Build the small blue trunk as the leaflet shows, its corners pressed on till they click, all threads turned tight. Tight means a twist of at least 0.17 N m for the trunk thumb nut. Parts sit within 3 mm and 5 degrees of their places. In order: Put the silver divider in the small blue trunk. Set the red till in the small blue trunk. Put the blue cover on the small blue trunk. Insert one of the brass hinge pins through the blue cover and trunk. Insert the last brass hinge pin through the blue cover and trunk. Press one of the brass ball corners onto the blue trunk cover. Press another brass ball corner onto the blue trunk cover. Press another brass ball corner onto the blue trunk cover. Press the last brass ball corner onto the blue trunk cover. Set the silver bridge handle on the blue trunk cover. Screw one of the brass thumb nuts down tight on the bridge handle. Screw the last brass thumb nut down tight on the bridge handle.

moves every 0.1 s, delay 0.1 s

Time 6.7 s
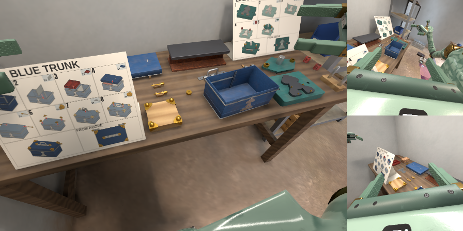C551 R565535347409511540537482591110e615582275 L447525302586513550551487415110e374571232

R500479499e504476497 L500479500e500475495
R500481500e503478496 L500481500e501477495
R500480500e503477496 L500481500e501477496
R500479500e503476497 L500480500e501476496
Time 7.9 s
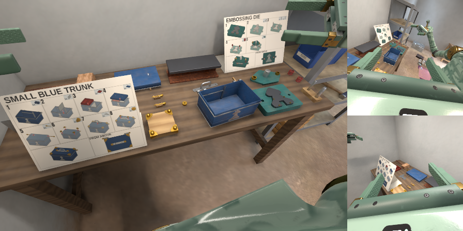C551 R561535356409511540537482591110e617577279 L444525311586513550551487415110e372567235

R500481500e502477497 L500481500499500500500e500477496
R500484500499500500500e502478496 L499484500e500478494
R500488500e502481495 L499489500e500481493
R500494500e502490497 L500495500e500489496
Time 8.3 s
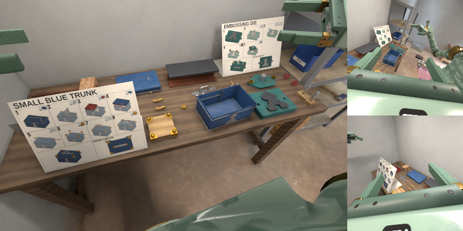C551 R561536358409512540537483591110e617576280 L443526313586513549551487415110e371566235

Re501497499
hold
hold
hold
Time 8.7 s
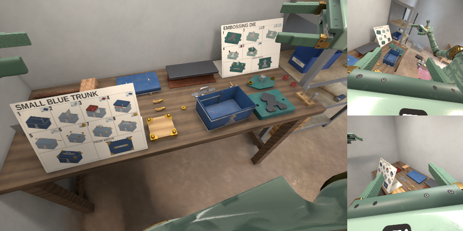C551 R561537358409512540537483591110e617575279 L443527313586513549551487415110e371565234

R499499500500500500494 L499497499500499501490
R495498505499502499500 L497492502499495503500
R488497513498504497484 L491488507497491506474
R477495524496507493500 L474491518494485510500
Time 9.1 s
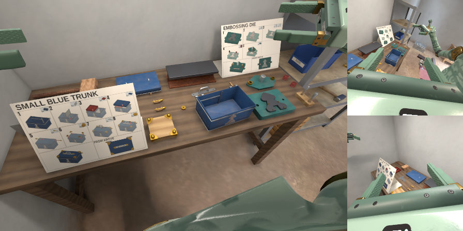C551 R559537360410513541539483591090e618575280 L442525314583517553556487418085e370562234

R469493532494510491480 L458498526492481513479
R471493528494510493500 L461503522493483511500
R478495518496508495500 L474507514494487507500
R483497513497506496500e506468510 L483508510495490505500
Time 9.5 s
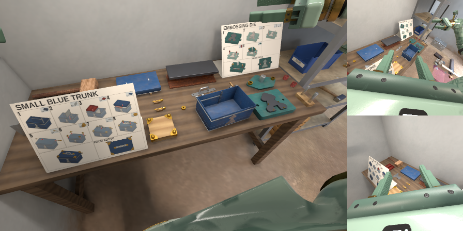C551 R548535371418526550548486586068e621561289 L428525323564534568575490435054e367550234

R483497512497505496500e506461510 L485508509495491505500
R482497512497505496500e503465511 L485508509495491505500
R480500511496506496481e495482516 L485513508495490505484
R475504508494507495500e484503526 L485520507493487506500
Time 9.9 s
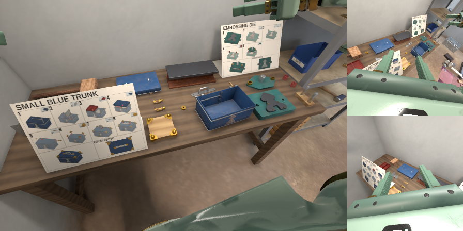C551 R540534377424534555554487583068e623546294 L421529327552544574584491446054e366547234

R470506505494508494500e475514533 L487527505491485507500
R467508503493509494487e472513534 L488531505490485507487
R466520501491511493500 L489545502488481507500
R466535497489513491491 L492560499484476507488
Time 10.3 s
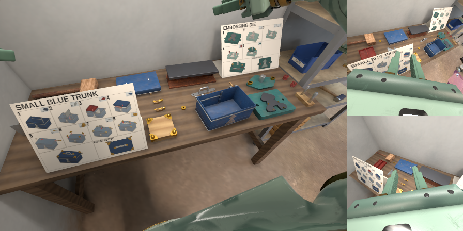C551 R527538379434546560563490577036e614549306 L415541330530558576594494468025e365545235

R473548492489514491500 L494566497482474506500
R480557489488514492491 L495565496482475504493
R483562488487514492500 L497561495483476503500
R483563487487513492492 L497555495484478502495
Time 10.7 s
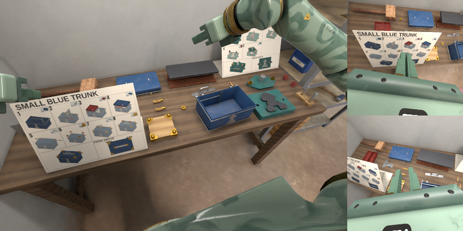C551 R516560376454564561577494564018e603553316 L413570329499578563600497506002e368548241

R482563486486513493500e476513511 L498540496488484500500e507503517
R483562486486513494496e477505512 L498524497493490500500e504496510
R484557486487512495500e478500512 L499510498497495500500e501496505
R486550487488510496495e479501511
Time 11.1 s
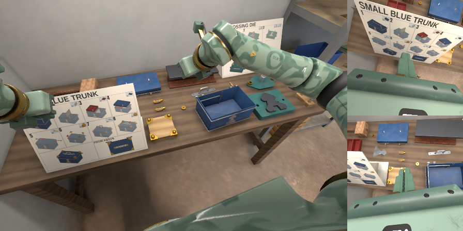C551 R508588370473580554588497548002e593559321 L412586328486586549596500528000e371550248

R490536490491507498500e483501508
R494522493494504499500
R497510496497502499500
R499503498
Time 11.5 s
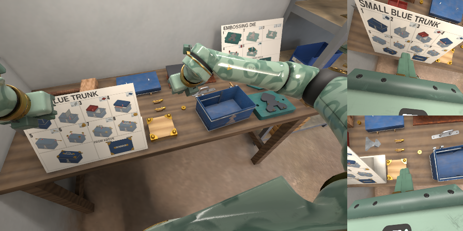C551 R504602367480586546592500540000e586560325 L412586328486586548596500528000e371550249

hold
hold
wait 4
R501499499
hold
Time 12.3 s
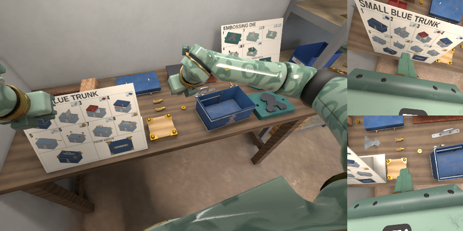C551 R504602367481587546592499539000e585560325 L412586328486586548596500528000e371550249

hold
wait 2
B503500500
B506499499
B509498498
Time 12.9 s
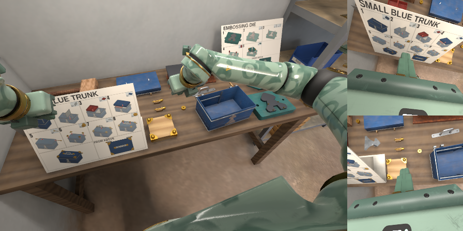C551 R504602367481587546592499539000e585560325 L412586328486586548596500528000e371550249

B512498498
B515497498
B517497497
B520496496
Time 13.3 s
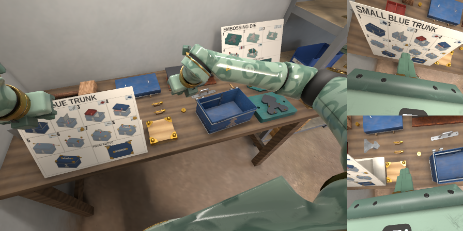C551 R504602367481587546592499539000e585560325 L412586328486586548596500528000e371550249

B522496496
R500500501 B524496496
B526495496
B527495496
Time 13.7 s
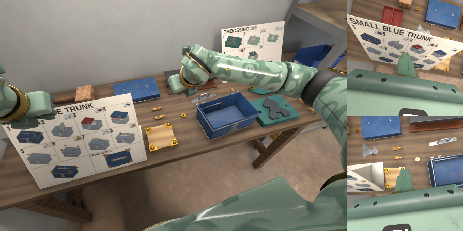C551 R504602367481587546592499539000e585560325 L412586328486586548596500528000e371550249

B527495496
B528495495
B529495495
B529495495
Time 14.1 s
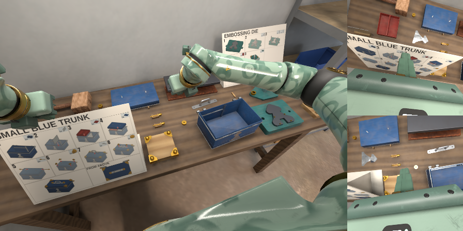C551 R504602367481587546592499539000e585560325 L412586328486586548596500528000e371550249

B529495495
B527495495
B527495496
B525495496
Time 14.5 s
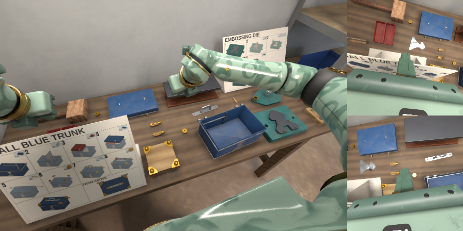C551 R504602367481587546592499539000e585560325 L412586328486586548596500528000e371550249

B524495496
B522496496
B520497497
B517497497
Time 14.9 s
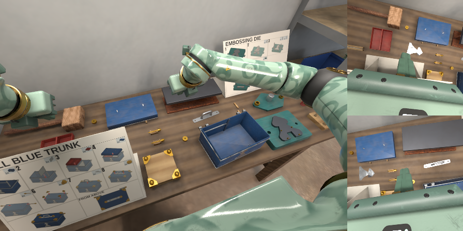C551 R504602367481587546592500539000e585560325 L412586328486586548596500528000e371550249

B514497498
B511498498
B509499498
B506499499
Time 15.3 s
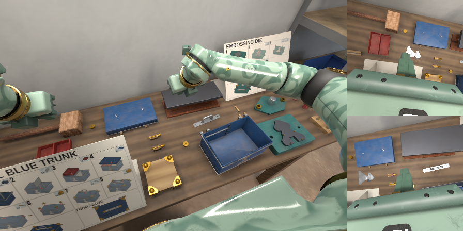C551 R504602367481587546592500539000e585560325 L412586328486586548596500528000e371550249

hold
hold
hold
L494499496499497500500
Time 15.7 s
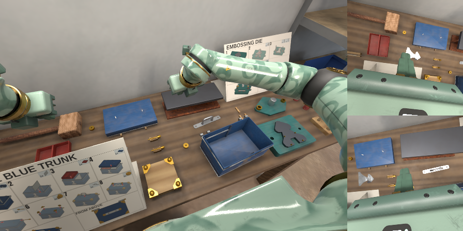C551 R504602367481587546592499539000e585560325 L412586328486586548596500528000e371550249

L484500493498494499510
L470501487497489499508
L458500481497483499509
L448499476496479498500
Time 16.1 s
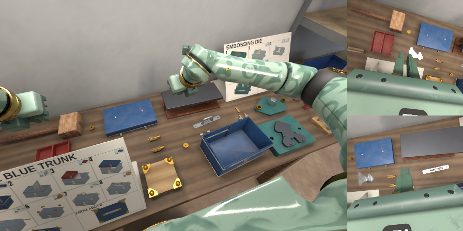C551 R504602367481587546592500539000e585560325 L405586325482588544593500537006e369548245

L443500474495477497505
L442501473495476496500
L443501473495477496505
L442500473495477496500
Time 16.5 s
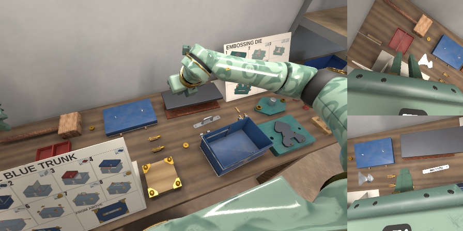C551 R504602367481587546592500539000e585560325 L381586315474591531576499565017e365545232

L443500474496476496506
L445502474497476496500
L447504475497476496503
L455512478497476495500
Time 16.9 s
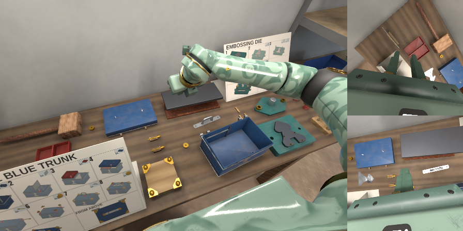C551 R504602367481587546592500539000e585560325 L356587304473595516548499588028e363543223

L465523482498476495500
L477535488499477495500
L486545492499477495500
L495554496500477495500
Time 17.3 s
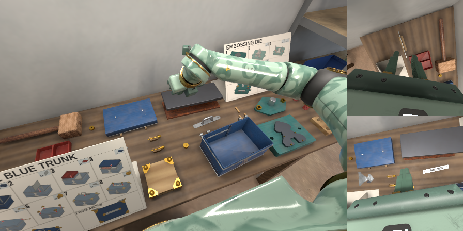C551 R504602367481587546592499539000e585560325 L340597296478597504514499599031e364545222

L500558498500477495503
L503556499501479495500
L503549500501481496500
L502535499501486498500
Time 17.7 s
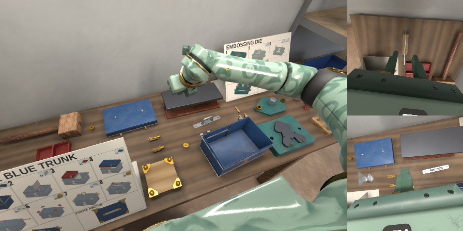C551 R504602367481587546592499539000e585560325 L339621295487599498480500598034e366555227

L502521499501492499500
L501509500501497499500
hold
L500500500
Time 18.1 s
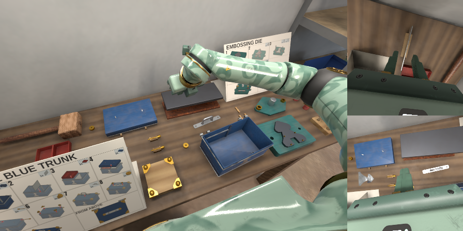C551 R504602367481587546592499539000e585560325 L339632295490599497466500594034e369560230

hold
L500501500
L500506501
L501513503
L500519503500500501500
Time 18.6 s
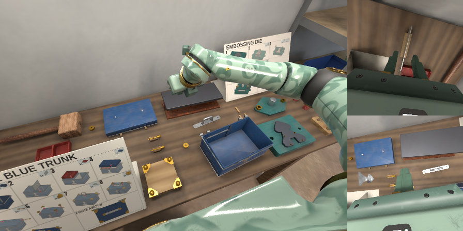C551 R504602367481587546592499539000e585560325 L339633295490599497466500594034e369561231

L500522503501501501500
L500521502
L501518501
L500513500
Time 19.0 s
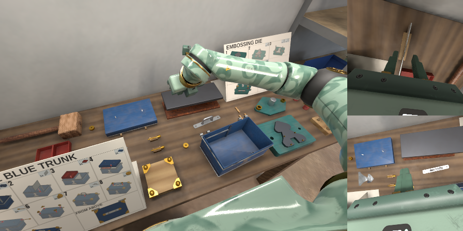C551 R504602367481587546592499539000e585560325 L339642297490599498467499594034e372566234

L500509499
hold
hold
hold
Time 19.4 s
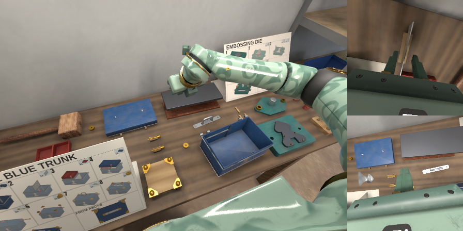C551 R504602367481587546592499539000e585560325 L339647296490599498467499594034e373568235

L500500500500500500466
hold
hold
hold
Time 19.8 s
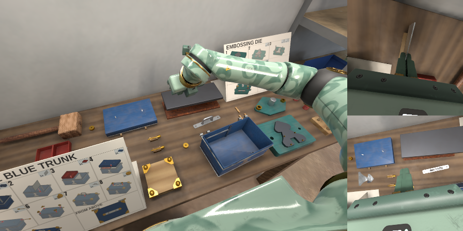C551 R504602367481587546592499539000e585560325 L339647297490599498467499594001e373568235

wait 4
L501499500
hold
L500499500
hold
hold
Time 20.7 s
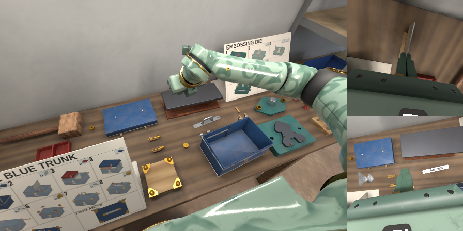C551 R504602367481587546592499539000e585560325 L339647297490599498467499594001e373568235

L500492500
L500485500
L500479500
L500474500
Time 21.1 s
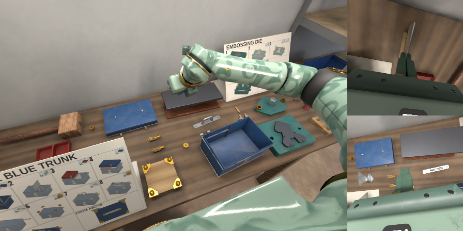C551 R504602367481587546592499539000e585560325 L340643297490599498467499594001e372566234

L500464500
L500453500
L500446499
L500448499
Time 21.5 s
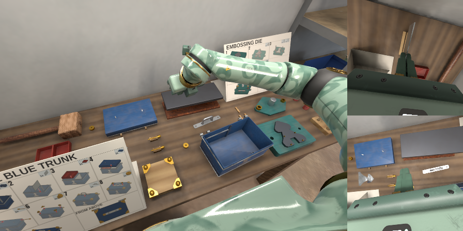C551 R504602367481587546592499539000e585560325 L340626297489599498467498594001e368559230

L500460499
L500475500
L500488500
L500496500
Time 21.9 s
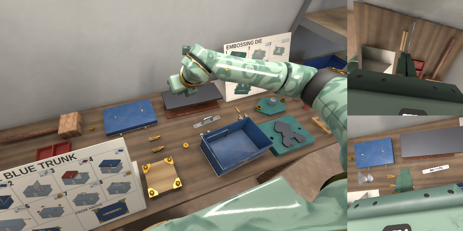C551 R504602367481587546592499539000e585560325 L339611297490599498467498594001e365552228

hold
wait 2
B500497499
B500492497
B500486494
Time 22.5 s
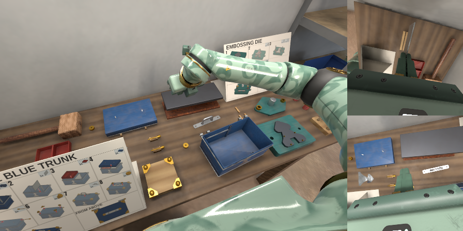C551 R505602367481587546592499539000e586560325 L340611297490599498467499594001e366551228

B499481492
L502498500 B498475490
B498470488
B498465486
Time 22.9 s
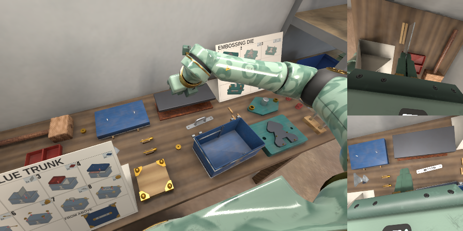C551 R505602367481587546592499539000e586560325 L340611297490599498467499594001e366551228

B498460485
B498455483
B497452481
B497449480
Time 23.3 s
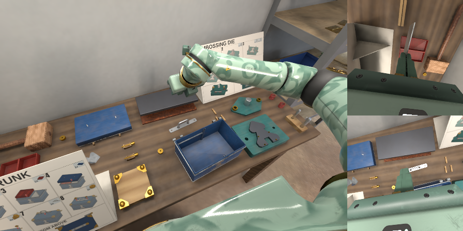C551 R505602367481587546592499539000e586560325 L340610297490599498467499594001e366551228

B497447479
B496444478
B496442477
B496440476
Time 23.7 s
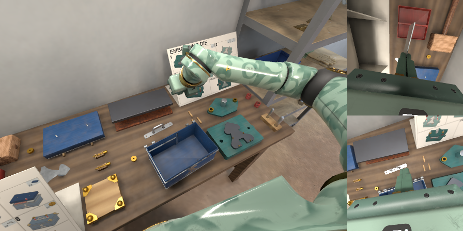C551 R505602367481587546592499539000e586560325 L340611297490599498467499594001e366551228

B496439476
B496439476
B496440476
B496440476
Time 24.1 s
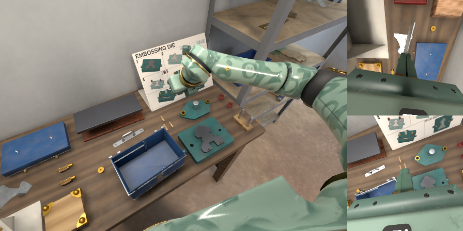C551 R504602367481587546592500539000e585560325 L339610296490599498467499594001e365551228

B496441477
B496444478
B496445478
B497449480
